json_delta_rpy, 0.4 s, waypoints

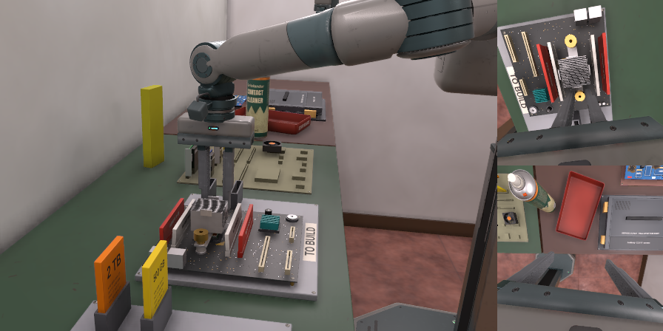R 475 -296 270, 0 0 -100, 0 -100 0, 128. L 534 576 53, -1 -1 -100, 99 13 -1, 28. Base. Camera 265 1342 411, 25 -91 -33, -96 -27 3

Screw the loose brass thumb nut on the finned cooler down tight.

{"right": {"position": {"x": -0.1, "y": -0.2, "z": 0.0}}, "left": {"position": {"x": -0.2, "y": 0.3, "z": -0.3}, "rotation": {"roll": 0.2, "pitch": -0.2, "yaw": -1.7}, "grip": 0.00}, "base": {"forward": -0.1, "left": 0.0, "turn_left": 0.0}}
